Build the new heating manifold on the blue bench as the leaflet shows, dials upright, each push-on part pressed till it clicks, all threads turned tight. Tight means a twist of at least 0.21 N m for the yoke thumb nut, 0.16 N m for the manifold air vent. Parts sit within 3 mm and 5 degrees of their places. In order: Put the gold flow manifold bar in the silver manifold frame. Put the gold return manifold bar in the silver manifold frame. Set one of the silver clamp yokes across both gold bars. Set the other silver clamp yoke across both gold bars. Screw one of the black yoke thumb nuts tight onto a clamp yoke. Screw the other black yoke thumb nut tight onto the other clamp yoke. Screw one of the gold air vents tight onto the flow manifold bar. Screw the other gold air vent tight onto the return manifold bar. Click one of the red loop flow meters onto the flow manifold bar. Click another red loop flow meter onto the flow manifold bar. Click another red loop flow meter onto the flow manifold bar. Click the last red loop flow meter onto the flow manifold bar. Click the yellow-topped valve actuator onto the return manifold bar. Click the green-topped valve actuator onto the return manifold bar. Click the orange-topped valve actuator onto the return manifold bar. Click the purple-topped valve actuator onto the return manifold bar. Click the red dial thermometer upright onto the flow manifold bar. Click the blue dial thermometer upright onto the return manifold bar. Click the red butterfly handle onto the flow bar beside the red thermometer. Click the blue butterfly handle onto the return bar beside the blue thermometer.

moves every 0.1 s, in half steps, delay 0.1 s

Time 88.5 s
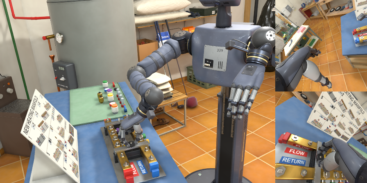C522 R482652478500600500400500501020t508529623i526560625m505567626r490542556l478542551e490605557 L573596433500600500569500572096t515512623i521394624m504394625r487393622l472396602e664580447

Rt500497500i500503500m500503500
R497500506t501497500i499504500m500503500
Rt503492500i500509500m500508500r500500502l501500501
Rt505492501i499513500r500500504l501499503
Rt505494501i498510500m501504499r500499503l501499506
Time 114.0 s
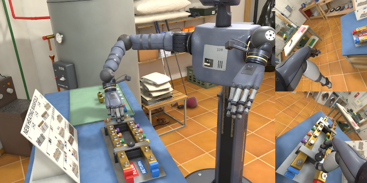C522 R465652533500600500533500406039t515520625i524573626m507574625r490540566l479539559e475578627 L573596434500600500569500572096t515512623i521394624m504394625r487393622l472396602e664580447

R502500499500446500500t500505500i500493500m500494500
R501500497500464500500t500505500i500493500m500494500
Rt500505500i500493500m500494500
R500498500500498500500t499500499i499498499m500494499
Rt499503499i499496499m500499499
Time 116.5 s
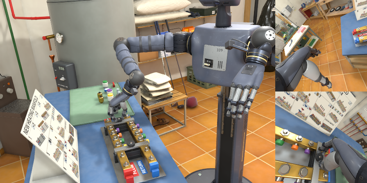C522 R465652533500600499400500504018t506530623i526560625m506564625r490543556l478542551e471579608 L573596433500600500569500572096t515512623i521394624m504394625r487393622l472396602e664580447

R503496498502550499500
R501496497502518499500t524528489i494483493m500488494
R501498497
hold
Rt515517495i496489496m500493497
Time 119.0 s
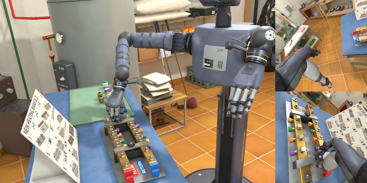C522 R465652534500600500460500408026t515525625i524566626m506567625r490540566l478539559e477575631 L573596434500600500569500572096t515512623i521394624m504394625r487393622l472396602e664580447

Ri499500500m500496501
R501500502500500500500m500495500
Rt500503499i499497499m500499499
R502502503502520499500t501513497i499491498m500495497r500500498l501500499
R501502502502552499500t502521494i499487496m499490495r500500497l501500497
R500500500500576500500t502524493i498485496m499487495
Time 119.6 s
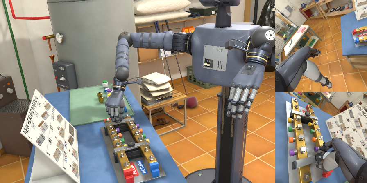C522 R465652533500600500456500410024t515526624i524564626m506564625r490540566l479539559e476575631 L573596434500600500569500572096t515512623i521394624m504394625r487393622l472396602e664580447

R500500500498592501500t505525492i497484495m499487495r500500497
R500500500498600501500t508526491i497485495m500486494r500500497l500500498e485542439 Le500498500
R498498501500570500500t513526491l500501498
Rt518527491i497488495m499484493r500500497l501501498
R499498505501506502500t520527491i497490496l500501498
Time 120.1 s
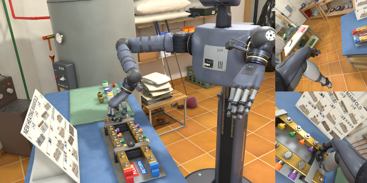C522 R466652533500600499407500464019t507528623i524558625m508565625r490540561l479540555e473582619 L573596433500600500569500572096t515512623i521394624m504394625r487393622l472396602e665580447

Rr500501497l500501498
hold
R497500506502508499500
R497500506502544499500m498482492r499501498l500501498
R497500506502580499500
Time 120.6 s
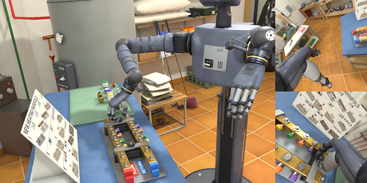C522 R466652533500600499406500466019t512528624i524559625m507565626r491541558l479541552e473582619 L573596433500600500569500572096t515512623i521394624m504394625r487393622l472396602e665580447

R498500508503566501500
R498500513503530501500t505524491i498490496m499478490r500502499
R503500517t495515494i499491497m499482493
hold
Rt494509497
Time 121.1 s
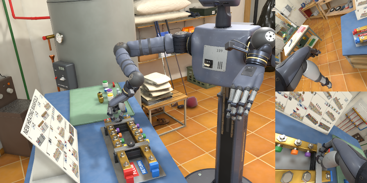C522 R464651532499600499400499506000t526546619i523555624m507562625r490543556l478542551e472585608 L573596433500600500569500572096t515512623i521394624m504394625r487393622l472396602e664580447

R510502513503498498500t493503499i499495498m500490496r500499502l500499501
Rt490488504i500507501m501501499r500499504l500499503
Rt489477505i501516501m500509500r500498508l501497506
R508502514502492499500t488474506i500516501m500510500r500499505l501498505e501494509
R507504512503456498500t485469505m500509500l500499503e503484540
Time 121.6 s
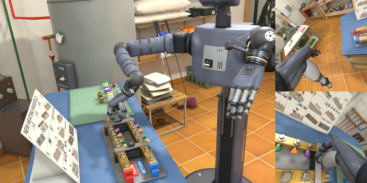C522 R464651532499600499400499506003t528545619i524561625m506565625r490542560l478540554e472585608 L573596433500600500570500572096t515512623i521394624m504394625r487393622l472396602e664580447

R506508510503416498500t483473503m500504500r500500502l500500502e509482578
R500504504499394498500t490487500m500501500
R498500501499390498500t500502500r500500502l501500502
R500498500500400500500t504507500r500500502e519484568 L500500500
R502498499498414501500t504507500l500500502
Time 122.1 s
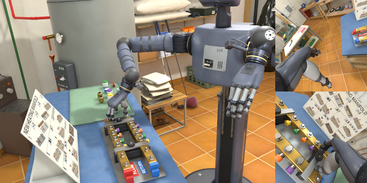C522 R465652534501600501421501439044t511514624i524572625m506573625r490541564l479539558e475581626 L573596434500600500570500572096t515512623i521394624m504394625r487393622l472396602e664580447

R501498497497426499500r500499501l500500501e509482527 Le500500500
R499498498497456499500t501502500
R497496499498484501500
R499500503 L498500501
hold
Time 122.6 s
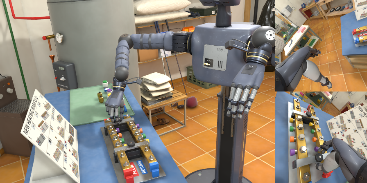C522 R465652533500600501462500408037t515521624i524572625m506573625r490540566l479539560e477578632 L573596434500600500569500572096t515512623i521394624m504394625r487393622l472396602e665580447

R500500500500496500500t500503500i500496500m500496500
R502500499500474500500t500504500i500495500m500495500
R500500500500456500500t500504500i500495500m500495500
R498498501497468499500t500504500i500495500m500495500
Rt500504500i500495500m500495500 L500500500
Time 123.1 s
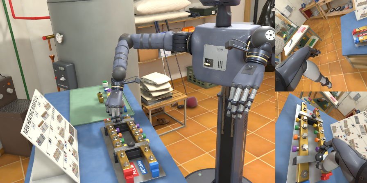C522 R465652534500600501479501402029t515524624i524568625m506568625r490540566l479539560e477578632 L573596434500600500569500572096t515512623i521394624m504394625r487393622l472396602e664580447

R500500500500498500500t500499500i500495500m500495500
Rt501500500i500499500m500499500
Rt501511498i499495499m500495498r500500499l500500499
R501500502500504500500t502523494i498491497m499491496r500500497l500500497
R501500502500526500500t503529490i498487495m499488494l501500497
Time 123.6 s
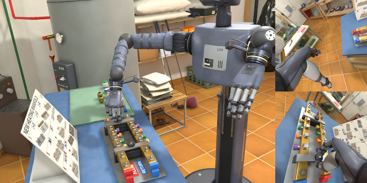C522 R465652533500600500484500401024t515525624i524564626m506564625r490540566l479539559e477578632 L573596434500600500569500572096t515512623i521394624m504394625r487393622l472396602e664580447

R501500502500550500500m499487494r500500497
R500500500500562500500t504528490i498486495m500485494r500500497l501501497
R497500499500576500500
R497500499500592500500t509527491m500484494r500500497e495570473
R496498500500580500500t513527491m499483493r500500497l500500498
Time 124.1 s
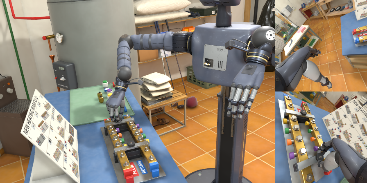C522 R466652533500600500443500418019t508529623i525561625m507565625r490540561l479540555e476580631 L574596434500600500569500572096t515512623i521394624m504394625r487393622l472396602e664580447

R493498504500550500500t517527491l500500498
Rt519527490r500501497l500500498
hold
R501498502500502500500t520527490i497488496l500501499
hold
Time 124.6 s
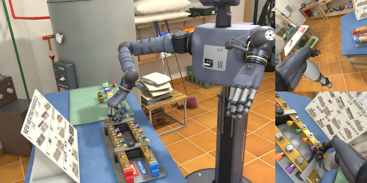C522 R465652533500600500417500444017t506530623i525561625m507563625r490541557l479540552e476588627 L573596434500600500569500572096t515512623i521394624m504394625r487393622l472396602e664580447

Rt521528489i496487495r499501499
hold
R502498499t522528489i496486495r499502499l500501499
hold
R504498500
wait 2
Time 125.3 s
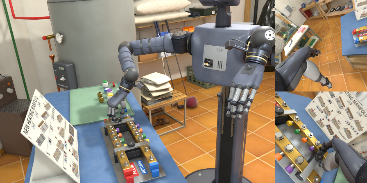C522 R465652534500600500418500443018t507530623i524562625m507563625r490543556l478542551e476588627 L573596434500600500569500572096t515512623i521394624m504394625r487393622l472396602e664580447

hold
Rt512514497i498492498m499492497
Rt500499500i500499500m500499500
Rt500498500i500501500m500501500
Rt501497500i500503500m500502500
Rt502497500i500504500m500503500
Rt504493500i500508499m500507499r500499502l500499501
Rt506495501i499506500m500507499r501497503l501497503
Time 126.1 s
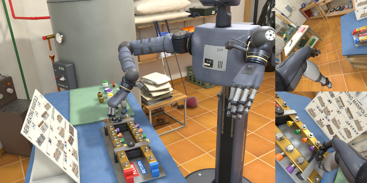C522 R466651533500600500417500444029t508525623i525568625m507569626r490543556l478542551e476588627 L573596434500600500569500572096t515512623i521394624m504394625r487393622l472396602e664580447

Rt506497501m499503500r500498506l500499504
Rr500499504l500499503
Rt503501500l501500506
Rr500500502
Rr500500502
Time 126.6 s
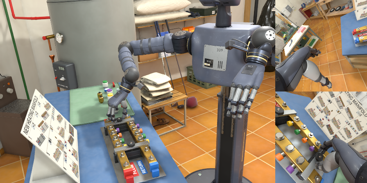C522 R466651533500600500417500444035t514522624i524572626m506572626r490540561l479539557e476588627 L573596434500600500569500572096t515512623i521394624m504394625r487393622l472396602e664580447

Rr500500502
Rr500500502
Rr500500502
Rr500500502
hold
R498500501
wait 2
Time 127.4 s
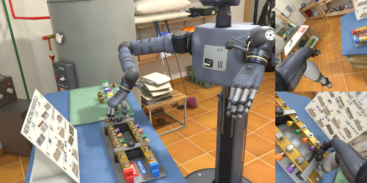C522 R465652534500600500417500444035t515522624i524572626m506572626r490540566l479540559e476588627 L573596434500600500569500572096t515512623i521394624m504394625r487393622l472396602e664580447

hold
R498482504t500496501i500504500m500504500
R495466515500496500500t500496501
R483466542500490500500t500496500
R471476573500484500500
R465488590498480501500
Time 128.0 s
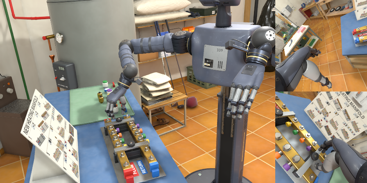C522 R464646538500600500419500442042t515519625i524575626m506575626r490540566l479540559e478586633 L573596433500600500569500572096t515512623i521394624m504394625r487393622l472396602e664580447

R464498596498478501500
R462504597500478500500
R462506597500478500500
R463506594498478501500
R464508596498478501500
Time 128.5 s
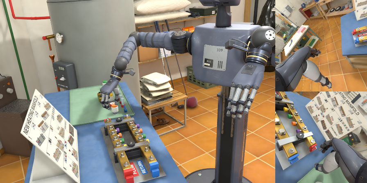C522 R453646566500600499434499425043t514518624i524576626m506576626r490540566l479540559e495578660 L573596434500600500569500572096t515512623i521394624m504394625r487393622l472396602e664580447

R462508597500478500500
R461508595500478500500e538488533
R463506594498476501500e535496528
R463506594498476501500
R464508596501478502500
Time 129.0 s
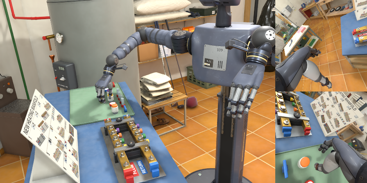C522 R444648589499600498448498414043t514518624i524576626m506576626r490540566l479540559e504575668 L573596434500600500569500572096t515512623i521394624m504394625r487393622l472396602e664580447

R465508593501478502500
R465508590500476500500
R466508588500478500500
R467512582498480501500
R471514573498482501500
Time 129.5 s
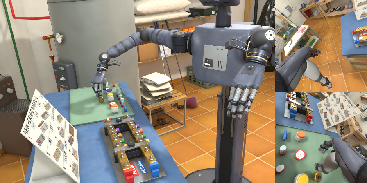C522 R434650615499600497466497406043t514518624i524576626m506576626r490540566l479540559e507576670 L573596434500600500569500572096t515512623i521394624m504394625r487393622l472396602e664580447

R477516555500486500500
R485516537503490501500
R493510516
hold
R502500499500500500500
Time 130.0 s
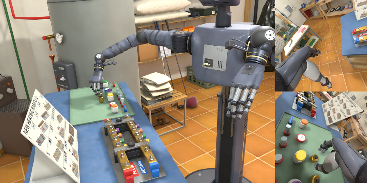C522 R428653628499600497477497403043t514518624i524576626m506576626r490540566l479540559e503578667 L573596434500600500569500572096t515512623i521394624m504394625r487393622l472396602e664580447

hold
R500500500
R500502500
R500518500
R502534499
R501540497
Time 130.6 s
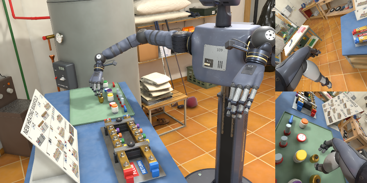C522 R429656628499600497477497403043t514518624i524576626m506576626r490540566l479540559e502579666 L573596434500600500569500572096t515512623i521394624m504394625r487393622l472396602e664580447

R500536500
R500522500
hold
hold
hold
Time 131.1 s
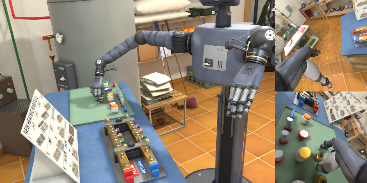C522 R429662627499600497477497403043t514518624i524576626m506576626r490540566l479540559e500579665 L573596434500600500569500572096t515512623i521394624m504394625r487393622l472396602e664580447

Rt501506500i500494500m500494500
hold
Rt500506500i500494500m500494500
Rt500504500i500494500m500494500
Rt500504500i500494500m500494500
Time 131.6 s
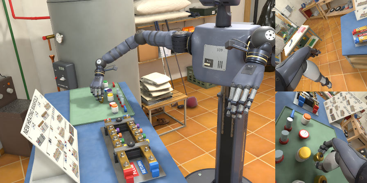C522 R429662627499600497477497403031t515524624i524569626m506569626r490540566l479540559e500579665 L573596434500600500569500572096t515512623i521394624m504394625r487393622l472396602e664580447

Rt500504500i500494500m500494500
Rt500499500i500499500
Rt500506499i500497499m500497499
Rt501512497i499495498m500496497r500500497l500500498
Rt502517496i499493498m500494497
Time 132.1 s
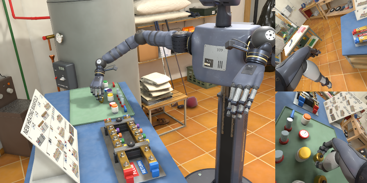C522 R429662627499600497477497403026t515524625i524565626m506564626r490540566l479540559e500579665 L573596434500600500569500572096t515512623i521394624m504394625r487393622l472396602e664580447

R502490496i499493498r500500497l500500497
R502474492500498500500i499492498m500493498r500500497
R508464474500488500500t501515496l501501498
R514466445500476500500r500500497l501501498
R519472422500468500500
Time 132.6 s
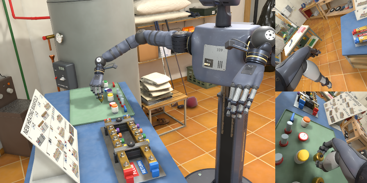C522 R430657623499600497483497401024t515526624i524565626m507564626r490540561l479540555e501579665 L573596434500600500569500572096t515512623i521394624m504394625r487393622l472396602e664580447

R520476412500466500500r500501497l500500498
R521478413500464500500
R521480413499464498500t502515496r500501498l500500498
R521482413499464498500
R522482412500464500500
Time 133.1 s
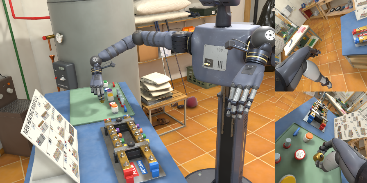C522 R435651600501600497516497401024t515526624i524565626m507565626r490541558l479541553e493579658 L573596434500600500569500572096t515512623i521394624m504394625r487393622l472396602e664580447

R522482412500464500500m499492497r500501499l500501499
R521480413498464501500
R522482415500464500500
R521482413500464500500m500493497r499501499e461498442
R521482413499464498500e461492435
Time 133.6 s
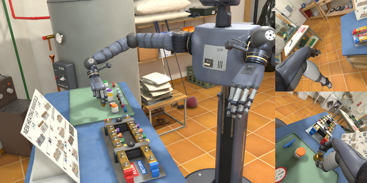C522 R441647579501600497545497411024t515526624i524565626m506564626r490542557l478542552e485580647 L573596434500600500569500572096t515512623i521394624m504394625r487393622l472396602e664580447

R521482413499464498500
R522484412500466500500
R522484412500466500500
R521486418500466500500
R520490421500466500500
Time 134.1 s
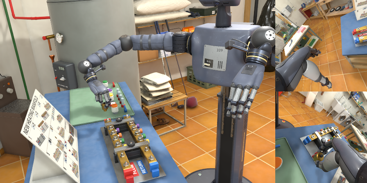C522 R446642555503600498572496431024t515526624i524565626m506564625r490543556l478542551e475579628 L573596434500600500569500572096t515512623i521394624m504394625r487393622l472396602e664580447

R517498434498472501500
R511510456498482501500
R504512479500492500500e495498468
R501506495e497494488
hold
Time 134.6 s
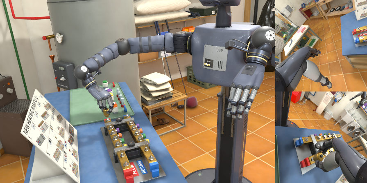C522 R450643540503600498585496448024t515526624i524565626m506564625r490543556l478542551e472580611 L573596433500600500569500572096t515512623i521394624m504394625r487393622l472396602e664580447

hold
hold
hold
R503504498502500503500
R505508497
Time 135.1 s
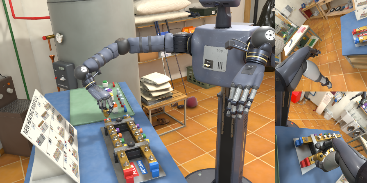C522 R450643540503600498585496448024t515526624i524565626m506564625r490543556l478542551e472580611 L573596434500600500570500572096t515512623i521394624m504394625r487393622l472396602e664581447

R503508498
R502510499503500501500
R500510500
R500510500500504500500
R500506500498530501500
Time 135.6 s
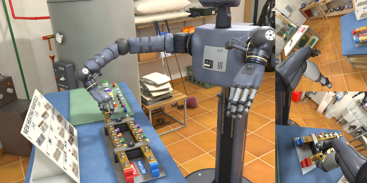C522 R451646540501600500585499448024t515526624i524565626m506564625r490543556l478542551e472580610 L573596434500600500569500572096t515512623i521394624m504394625r487393622l472396602e664581447

R500500500500560500500
R501500502500572500500
R501500502500570500500e514486566
R500500500498544501500
hold
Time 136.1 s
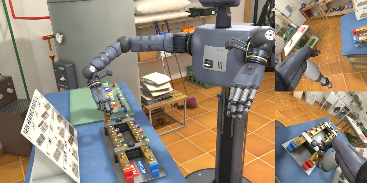C522 R451646540501600500551499414024t514526624i524564626m506564625r490543556l478542551e474579624 L573596434500600500569500572096t515512623i521394624m504394625r487393622l472396602e664581447

R500500500500502500500
hold
Rt502511497i499494498m500495498
R502500499t501504499i500498499m500498499
R504500495501500502500t500499500i500501500m500501500
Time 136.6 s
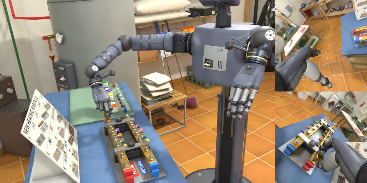C522 R450646540501600499545499411024t514525624i524564625m506564625r490543556l478542551e475579626 L573596434500600500569500572096t515512623i521394624m504394625r487393622l472396602e664580447

R514500489t500498500i500503500m500502500
R527498482501500502500t500498500i500504500m500504500
R532498483t501499499i500505500m500505500
R532498483t503501499i500508500m500508500r500500503l500499502
R527498475t503506499r500499504l501498505
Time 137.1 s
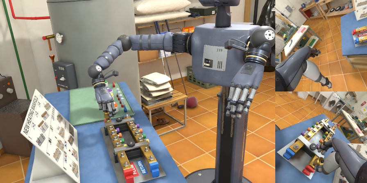C522 R455646537500600500545500411043t513511625i524569625m506569625r490543556l478542551e475578626 L573596434500600500570500572096t515512623i521394624m504394625r487393622l472396602e664580447

R516498465t502509500r500498507l500499504
R499498463t499511500
R482498466t496511499i499500500r500500503l500500502
R469500479t492508499r500500502
R462504495t490502499r500500502
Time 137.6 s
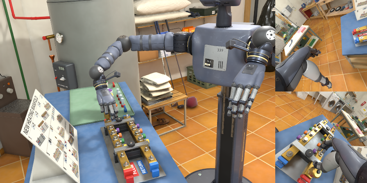C522 R457646530500600500545500411036t522523624i524575625m506574625r490541563l478540557e473578620 L574596434500600500569500572096t515512623i521394624m504394625r487393622l472396602e664580447

R463504512t490497500l500500502
R471504526t493493501r500500502
R487502533t496490501r500499501l501500501
R505500532t500490502e504492526
R520500525t503492501l501499501
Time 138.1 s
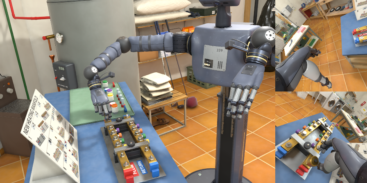C522 R450646534500600500545500411039t508521623i523575625m506574625r490540566l478540559e473579620 L573596434500600500569500572096t515512623i521394624m504394625r487393622l472396602e664580447

R529500518t505495501
R534500506t507499501
R531498493t508504501
R522498478t506507500
R513500467t503509500
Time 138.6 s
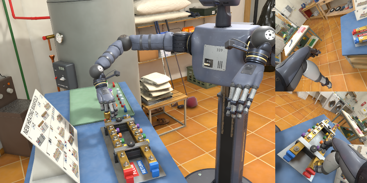C522 R457646537500600500545500411049t516510625i523575625m506574625r490540566l479539560e475578626 L573596434500600500570500572096t515512623i521394624m504394625r487393622l472396602e664580447

R497500464t500510499
R482500466t497510499
R469500479t492508499
R461500493t489503499
R460502512t488497500
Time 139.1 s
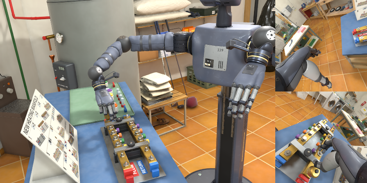C522 R455646529500600500545500411033t522527623i523575625m506574625r490540566l479539560e473579619 L574596433500600500569500572096t515512623i521394624m504394625r487393622l472396602e664580447

R469504526t491492501
R484504532t494489501
R503504533t498487502
R521500527t502491501e505492527
R529498518t505494501
